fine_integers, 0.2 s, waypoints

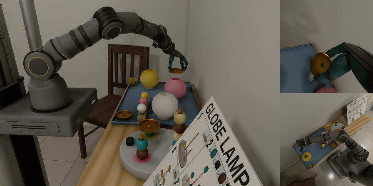R 542 386 119, 1 0 -100, 91 41 1, 63, tips 13 2 105, 18 79 107, 4 77 105. Base. Camera 479 -659 410, -12 92 -38, 99 12 -3
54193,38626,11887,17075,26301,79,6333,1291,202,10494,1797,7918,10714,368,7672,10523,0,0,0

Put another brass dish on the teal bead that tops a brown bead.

51200,24005,16896,22079,22367,14,4896,1356,1665,10546,1768,7447,10806,410,6795,10447,35,-34,6
